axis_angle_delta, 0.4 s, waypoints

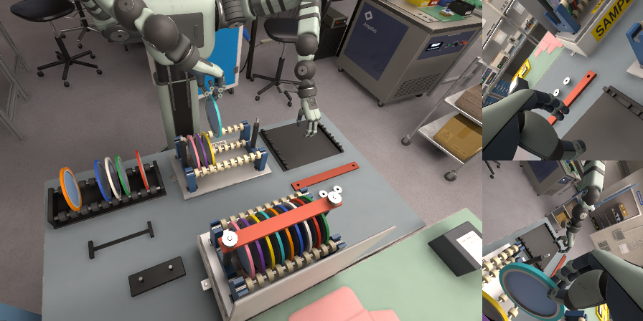R 506 -32 304, 17 5 -99, 0 100 5, 3, tips 12 31 105, 20 47 105, 5 47 105, -8 35 50. L 552 298 117, 0 -1 -100, -100 0 0, 41, tips 12 -13 104, 20 -66 105, 5 -66 105, -8 -34 55. Base. Camera 1041 -228 734, -55 32 -77, 41 91 9

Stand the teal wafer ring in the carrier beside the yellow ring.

right position: 0.0 0.6 -9.0; rotation: 0.83 -0.56 -0.04 0.3; gripper: 0.0; thumb: 0.1 0.7 -0.3; index: -0.1 -0.3 -0.1; middle: 0.0 -0.3 -0.1; ring: 0.0 0.0 0.0
left position: 0.0 -0.1 0.0; rotation: 0.98 -0.20 -0.07 0.1; gripper: 4.2; thumb: 0.0 0.0 0.0; index: 0.0 0.0 0.0; middle: 0.0 0.1 0.0; ring: 0.0 0.0 0.0
base: 0.0 0.0 0.0
